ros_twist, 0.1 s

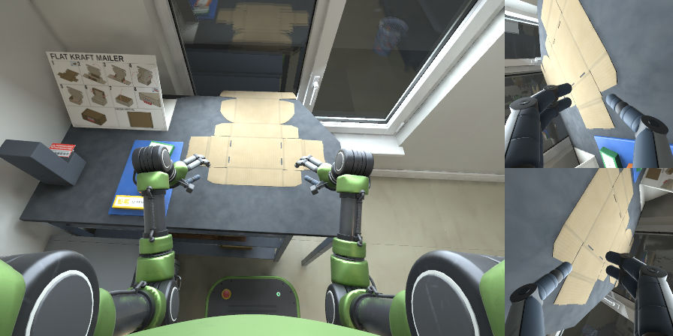R 508 -181 920, 55 51 -67, 47 48 74, 49, tips 0 -34 145, 12 32 147, -12 32 147. L 512 182 920, 53 -51 -68, -46 50 -73, 50, tips 0 34 145, 12 -33 146, -12 -33 146. Base. Head 0 60. Camera 100 0 1653, 50 0 -87, 0 -100 0

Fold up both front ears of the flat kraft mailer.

right_twist: {linear: {x: 0.036, y: 0.002, z: -0.042}, angular: {x: -0.01, y: 0.12, z: 0.99}}
right_gripper: {position: 0.049}
right_thumb: {thumb_x: 0.000, thumb_y: 0.000, thumb_z: 0.000}
right_index: {index_x: 0.000, index_y: 0.000, index_z: 0.000}
right_middle: {middle_x: 0.000, middle_y: 0.000, middle_z: 0.000}
left_twist: {linear: {x: 0.042, y: -0.029, z: -0.041}, angular: {x: -0.05, y: 0.09, z: -0.97}}
left_gripper: {position: 0.050}
left_thumb: {thumb_x: 0.000, thumb_y: 0.000, thumb_z: 0.000}
left_index: {index_x: 0.000, index_y: 0.000, index_z: 0.000}
left_middle: {middle_x: 0.000, middle_y: 0.000, middle_z: 0.000}
cmd_vel: {linear: {x: 0.000, y: 0.000}, angular: {z: 0.00}}
head: {pan: 0.00, tilt: 0.00}
